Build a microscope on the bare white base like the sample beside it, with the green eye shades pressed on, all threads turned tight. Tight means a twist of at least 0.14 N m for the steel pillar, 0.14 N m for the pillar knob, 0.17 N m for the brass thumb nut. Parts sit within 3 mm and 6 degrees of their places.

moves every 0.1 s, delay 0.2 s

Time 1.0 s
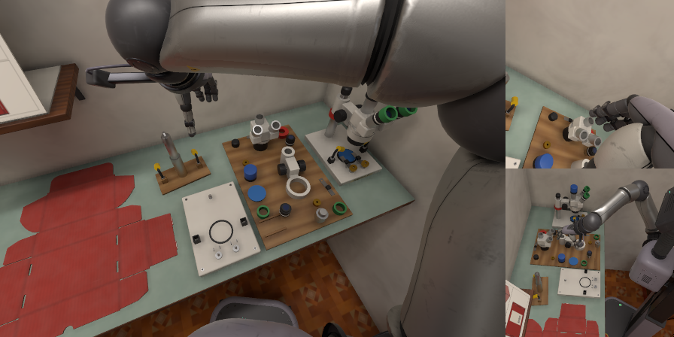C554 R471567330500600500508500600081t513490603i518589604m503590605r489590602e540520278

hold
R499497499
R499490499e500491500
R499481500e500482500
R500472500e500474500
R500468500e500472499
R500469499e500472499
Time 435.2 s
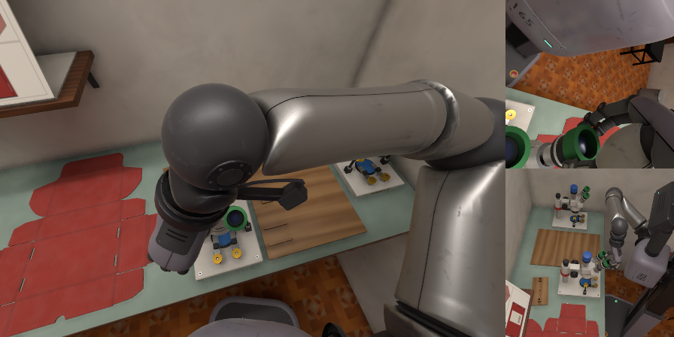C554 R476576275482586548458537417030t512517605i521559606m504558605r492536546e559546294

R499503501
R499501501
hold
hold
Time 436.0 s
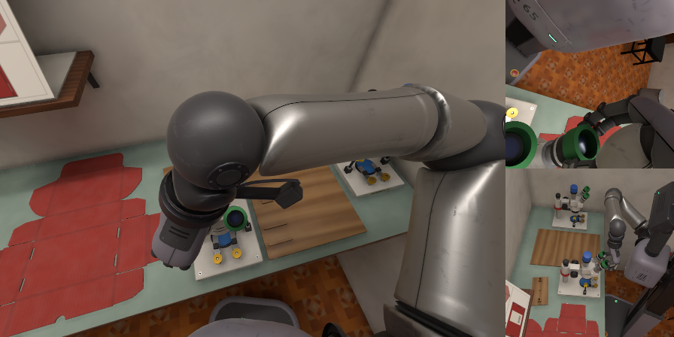C554 R475578277482586548458537417030t512517605i521559606m504558605r492536546e559547294

R497511506e500509504
hold
hold
R499501500
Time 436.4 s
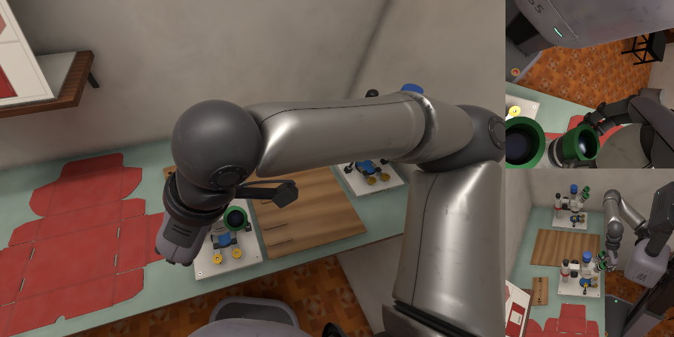C554 R475581279482586548458537417030t512517605i521559606m504558605r492536546e559550296

hold
hold
Rt501522494i498490497
hold
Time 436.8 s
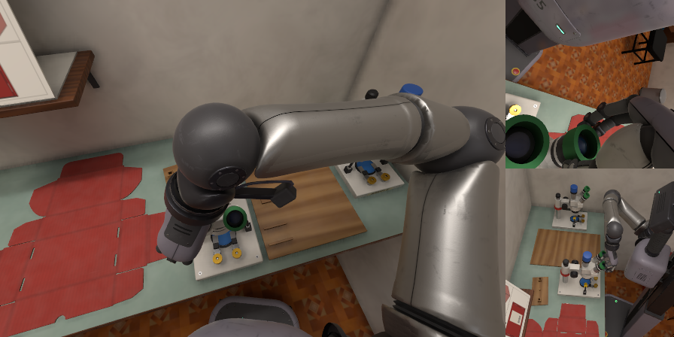C554 R474582279482586548458537417029t512516605i521559605m504558604r492536546e559550296

R497500500500501500500
R496500500
hold
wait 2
Rt501517496i499492498m501492497
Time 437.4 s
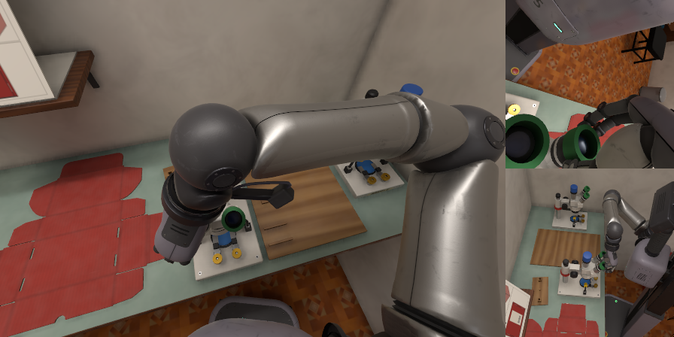C554 R474582279482586548457537418029t512517605i521559605m504558604r492536546e558550296

Rt500506499i500497499m500497499
Rt500499500i500501500m500501500
Rt500498500i500502500m500502500
Rt500497500i499504500m500504500
Rt500497500i500505500m500504500
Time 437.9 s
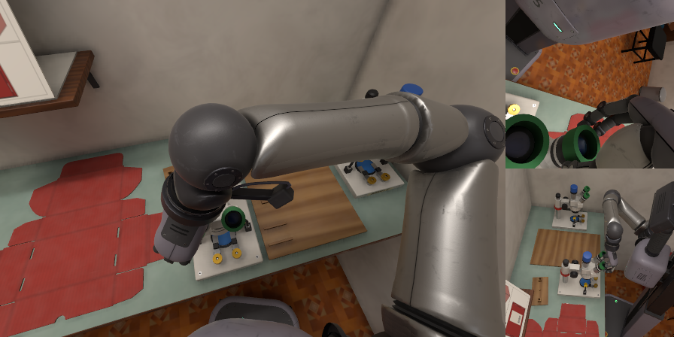C554 R474582279482586548457537418033t512514605i522560605m504559604r492536546e558550296

Rt500494499i499508500m500508500r500499504
Rt501496500m501507501r500499505
Rt501498500i499504500r500500505
Rr500499505
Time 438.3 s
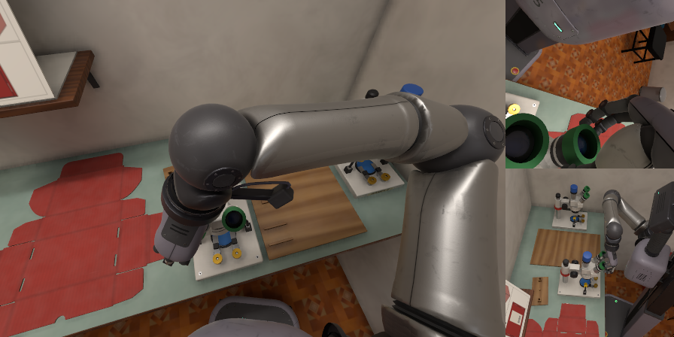C554 R474582279483586548457537418045t512509604i521568605m504567605r492536549e558550296

hold
R499499499r500498503
R499498498r500499502
R500492495
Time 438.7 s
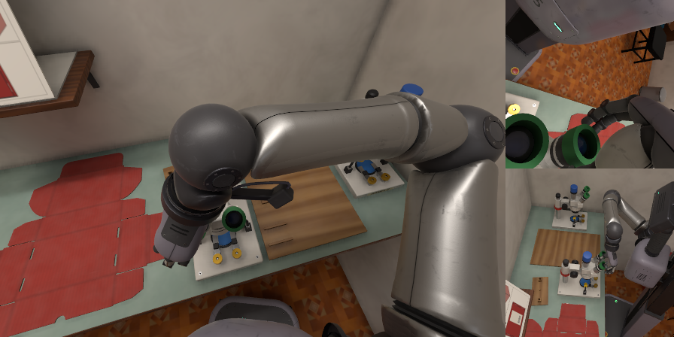C554 R474582279483586548457537418047t513509605i520569605m505569605r492534554e558550296

R502486492t500496500i500504500m500504500
R502476491t500488500i500513500m500513500
R502467492t500481499i499516500m500520500
R500457498i499513500e494483494
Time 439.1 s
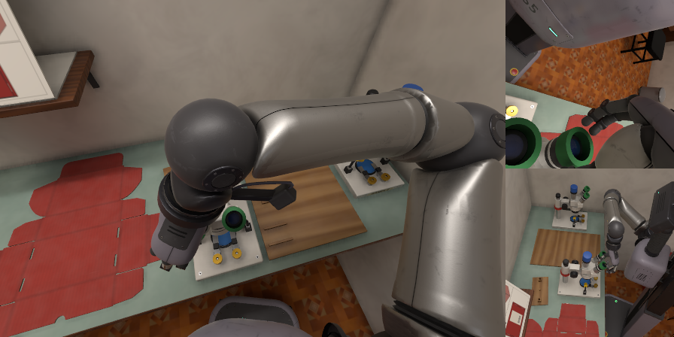C554 R474578277482586548457537418055t513505605i520574605m505573606r492534555e558547295

R498451506i500508499e491483495
R496453511i500504499
R496461513
R497475509
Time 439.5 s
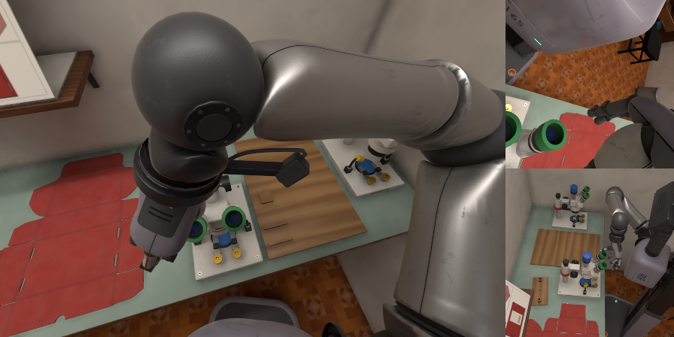C554 R474563278482586548457537418081t513490603i520587605m505589605r492534555e556542293

hold
hold
hold
hold
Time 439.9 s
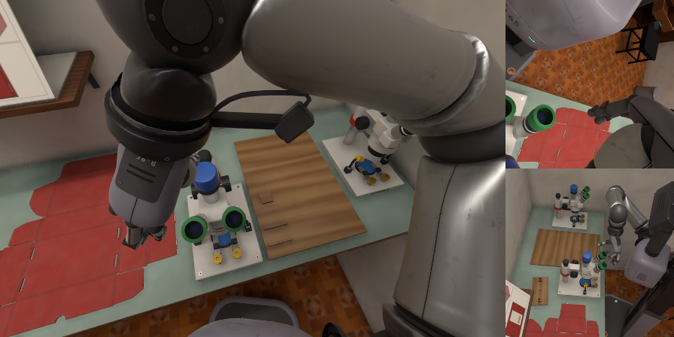C554 R474556280482586548457537418081t513490603i520588605m505589605r492534555e554539292

hold
hold
hold
hold
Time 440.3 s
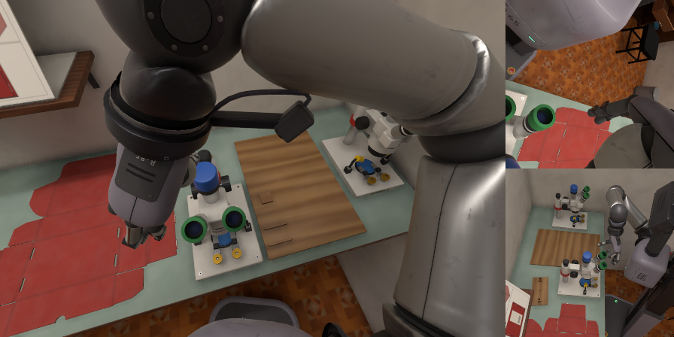C554 R474556280482586548457537418081t513490603i520588605m505589605r492534555e554539292

hold
hold
hold
hold
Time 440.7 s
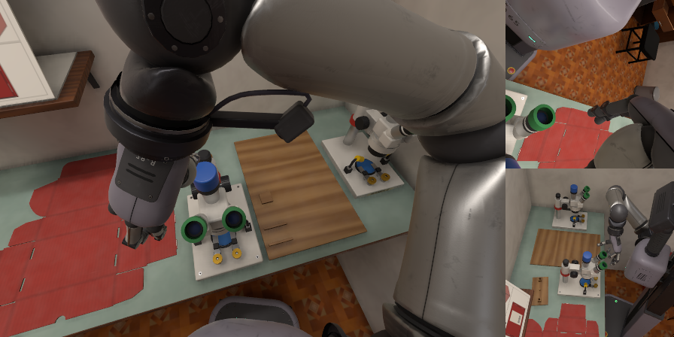C554 R474556280482586548457537418081t513490603i520588605m505589605r492534555e554539292

done
